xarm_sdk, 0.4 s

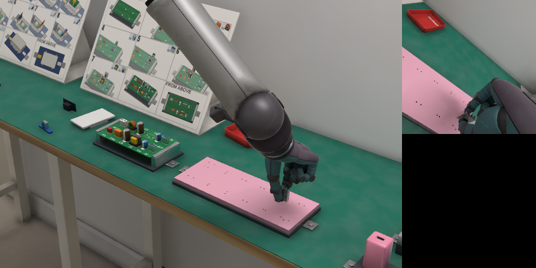R 679 47 72, 0 0 -100, 64 77 0, 2, tips 15 34 124, 16 58 126, 6 44 71, -10 40 63, -21 39 57. Camera 523 -934 726, 0 88 -48, 100 0 0
arm.set_servo_cartesian([678.8, 46.8, 71.8, 179.8, 0.1, 140.6])
arm.set_gripper_position(21)
arm.move_thumb(15.4, 33.7, 124.3)
arm.move_index(16.1, 58.2, 126.1)
arm.move_middle(6.4, 43.8, 70.7)
arm.move_ring(-9.7, 40.2, 63.2)
arm.move_little(-21.1, 39.1, 57.3)

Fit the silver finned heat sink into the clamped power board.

arm.set_servo_cartesian([607.6, 123.3, 103.2, 180.0, 0.0, 140.6])
arm.set_gripper_position(5)
arm.move_thumb(15.8, 37.7, 123.4)
arm.move_index(16.7, 54.1, 125.0)
arm.move_middle(6.3, 43.6, 70.9)
arm.move_ring(-9.8, 40.3, 62.9)
arm.move_little(-20.9, 39.1, 57.3)
